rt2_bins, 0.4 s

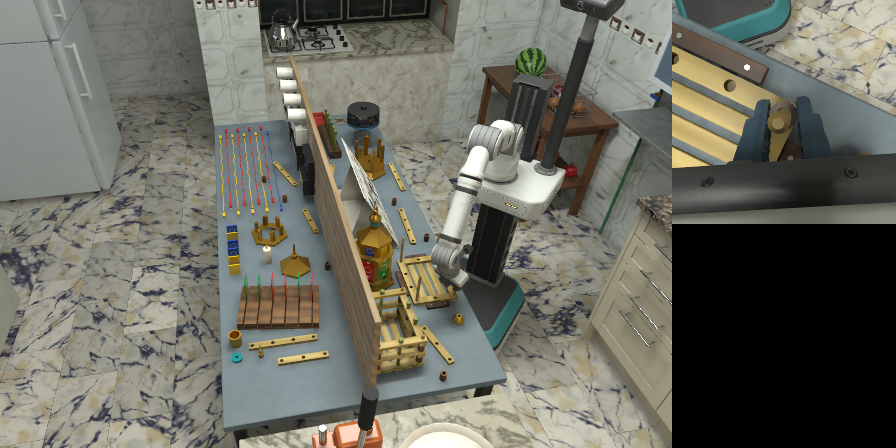R 578 97 69, -45 11 -89, 23 97 0, 20. Base. Camera 1823 480 1369, -62 -45 -64, -58 81 0

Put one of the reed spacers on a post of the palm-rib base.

0 128 128 107 128 128 128 232 128 128 128
